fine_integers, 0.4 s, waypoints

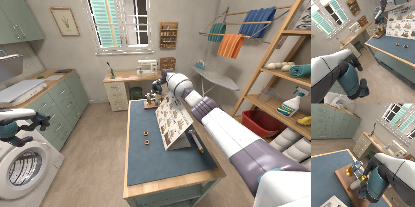R 984 -189 187, -1 -1 -100, 90 43 -1, 10, tips 24 36 132, 26 77 134, 9 54 92. L 483 421 342, -1 0 -100, -95 30 1, 17, tips 24 -32 133, 25 -85 135, 8 -54 93. Base. Camera 125 -16 706, 79 -15 -59, -18 -98 0
98375,-18925,18663,-16733,-26544,165,974,2389,3560,13248,2645,7711,13413,873,5437,9161,48334,42135,34234,18485,-25320,-57,1687,2442,-3213,13303,2539,-8458,13500,849,-5422,9262,0,0,0

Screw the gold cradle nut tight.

98103,-19116,18739,-24680,-19415,166,0,2404,3803,13142,2667,7474,13277,873,5464,8999,48331,42116,34328,18489,-25327,-49,1730,2445,-3266,13337,2521,-8502,13457,850,-5402,9227,-2,4,-2
